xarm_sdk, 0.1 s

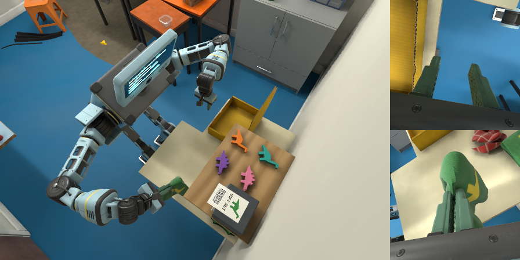R 551 -282 979, 15 78 -61, 95 -28 -13, 5. L 407 198 901, 0 0 -100, -100 0 0, 40. Base. Camera 801 -372 1936, -30 35 -89, 80 60 -3
right.set_servo_cartesian([551.4, -282.3, 978.7, -168.4, -51.5, 64.3])
right.set_gripper_position(35)
left.set_servo_cartesian([407.0, 198.3, 901.4, 179.9, -0.2, -89.9])
left.set_gripper_position(309)
base.move(0.0, 0.0, 0.0)

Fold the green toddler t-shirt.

right.set_servo_cartesian([560.3, -286.3, 979.1, -161.6, -53.5, 54.4])
right.set_gripper_position(0)
left.set_servo_cartesian([406.7, 198.3, 901.5, 179.9, -0.2, -89.9])
